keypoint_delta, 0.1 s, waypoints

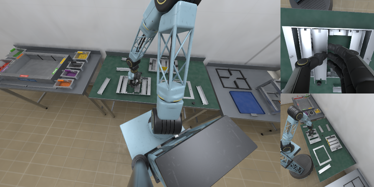R -51 756 559, 0 100 -5, -99 1 10, 0, tips 0 -12 175, 30 8 178, 0 9 177, -30 9 178. Base. Camera 837, 0 86 51, 100 0 0

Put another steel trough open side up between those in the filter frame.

R498503496500500499500500499t500510495i500493497m500495498r500494497 B500500499
